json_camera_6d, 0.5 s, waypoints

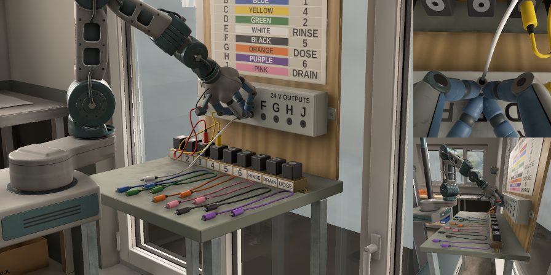R 103 -77 1871, 55 52 65, -16 -70 70, 7, tips 0 -16 154, 14 0 155, 0 10 153, -8 0 152. Base. Camera 523, -2 -97 -23
{"arm": {"position": [0.103, -0.077, 1.871], "rotation": [-0.818, 0.489, 0.304, -0.159, -0.699, 0.697], "gripper": 0.007, "thumb": [0.000, -0.016, 0.154], "index": [0.014, 0.000, 0.155], "middle": [0.000, 0.010, 0.153], "ring": [-0.008, 0.000, 0.152]}, "base": [0.000, 0.000, 0.000]}

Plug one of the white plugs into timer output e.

{"arm": {"position": [0.102, -0.077, 1.867], "rotation": [-0.804, 0.499, 0.324, -0.154, -0.701, 0.696], "gripper": 0.026, "thumb": [0.000, -0.026, 0.157], "index": [0.025, 0.000, 0.158], "middle": [0.000, 0.025, 0.158], "ring": [-0.025, 0.000, 0.158]}, "base": [0.000, 0.000, 0.000]}
